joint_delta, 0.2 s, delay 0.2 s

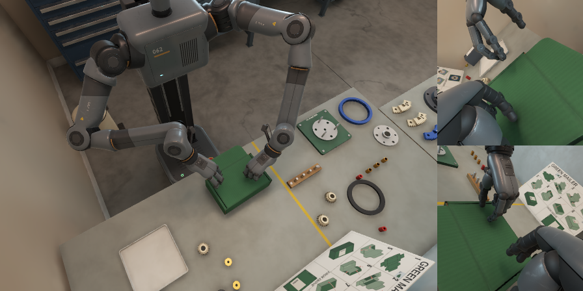R joints 22 49 -43 128 33 -67 34, 495 -84 996, -1 3 -100, 85 53 1, 81, tips 17 -1 124, 28 96 127, 6 96 124, -17 95 121. L joints 96 50 -134 90 14 22 62, 573 87 954, 11 0 -99, -12 99 -2, 21, tips 17 -21 124, 26 -73 125, 6 -44 75, -13 -40 67. Torso joints 761. Base. Camera 814 -245 1892, -40 25 -88, 51 86 2

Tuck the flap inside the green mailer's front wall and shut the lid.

R551376427447371351673497t500502500i500498498m500496500r500498500 L489500505495502502493501t500501500i500501500m500500501r500500500 B500500500
